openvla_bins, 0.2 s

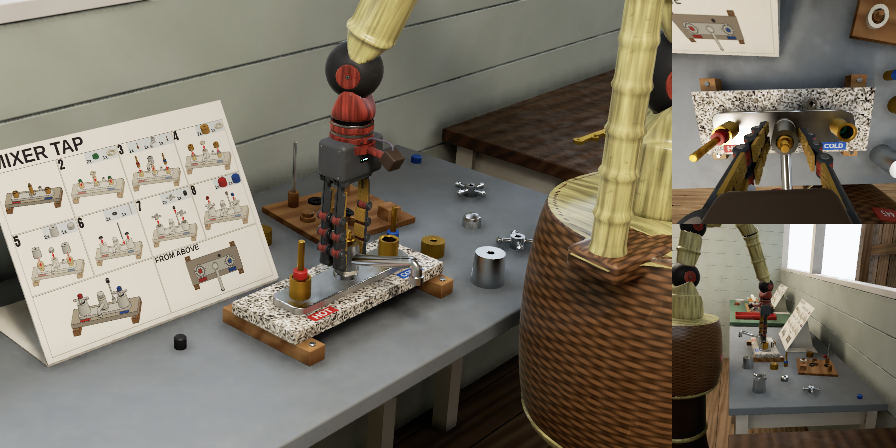R 17 37 1685, -3 92 40, 66 -28 70, 47. Base. Camera 810, 4 -92 -40

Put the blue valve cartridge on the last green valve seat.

128 116 123 128 128 128 91 128 128 128
